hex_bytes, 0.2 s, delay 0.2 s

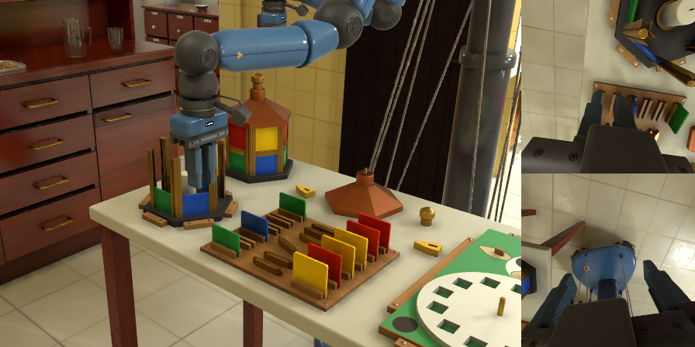R 40 321 1688, 0 100 0, 31 0 95, 94. L -102 406 971, 0 100 0, 67 0 75, 20. Base. Camera 526, 0 38 93, 100 -1 0

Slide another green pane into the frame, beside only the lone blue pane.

8008008008008008000006D07E890F800800800C99800800800
